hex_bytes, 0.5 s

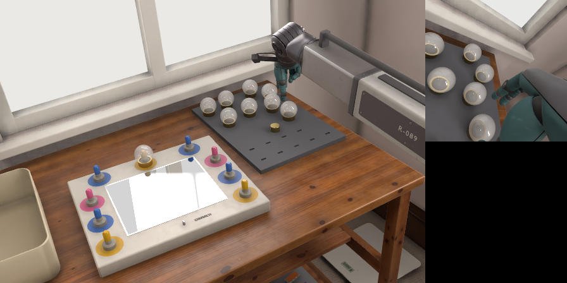R 142 668 1290, 0 100 0, 8 0 100, 64, tips 15 8 122, 24 87 123, 6 87 123, -8 32 78, -18 32 70. Base. Camera 1566, -5 54 84, 100 10 0

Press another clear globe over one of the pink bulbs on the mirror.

73A8798DF80680682F4FA800800800800800800800800800800800800800800800800800800
